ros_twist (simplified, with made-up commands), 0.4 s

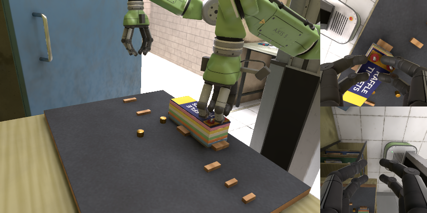R 422 -380 1016, 0 14 -99, -100 -5 0, 23, tips 18 -20 147, 18 20 147, -18 20 147, -18 -20 147. L 460 109 976, 0 0 -100, 87 50 0, 22, tips 18 19 131, 18 -18 131, -18 -16 130, -18 16 130. Base. Camera 838 465 1235, -48 -76 -43, -86 51 6

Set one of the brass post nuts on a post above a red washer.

right_twist: {linear: {x: 0.000, y: 0.000, z: 0.000}, angular: {x: 0.00, y: 0.00, z: 0.00}}
right_gripper: {position: 0.023}
right_thumb: {thumb_x: 0.000, thumb_y: 0.000, thumb_z: 0.000}
right_index: {index_x: 0.000, index_y: 0.000, index_z: 0.000}
right_middle: {middle_x: 0.000, middle_y: 0.000, middle_z: 0.000}
right_ring: {ring_x: 0.000, ring_y: 0.000, ring_z: 0.000}
left_twist: {linear: {x: 0.001, y: 0.000, z: 0.011}, angular: {x: 0.00, y: 0.00, z: 0.00}}
left_gripper: {position: 0.023}
left_thumb: {thumb_x: 0.000, thumb_y: 0.000, thumb_z: 0.000}
left_index: {index_x: 0.000, index_y: 0.000, index_z: 0.000}
left_middle: {middle_x: 0.000, middle_y: 0.000, middle_z: 0.000}
left_ring: {ring_x: 0.000, ring_y: 0.000, ring_z: 0.000}
cmd_vel: {linear: {x: 0.000, y: 0.000}, angular: {z: 0.000}}
